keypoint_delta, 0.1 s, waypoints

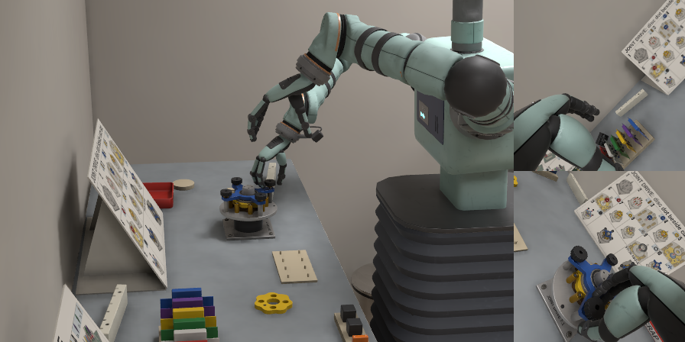R 37 744 1984, 2 100 0, -92 2 -40, 33, tips 13 17 105, 18 62 105, 3 62 105. L 44 455 1466, 0 100 0, 99 0 11, 81, tips 13 10 103, 18 -89 104, 3 -90 105. Base. Camera 859, 0 34 94, 100 0 0

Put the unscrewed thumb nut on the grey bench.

R500498500494501467498499533t500500500i500501501m500500500 L499500499500499500500500500 B501501500
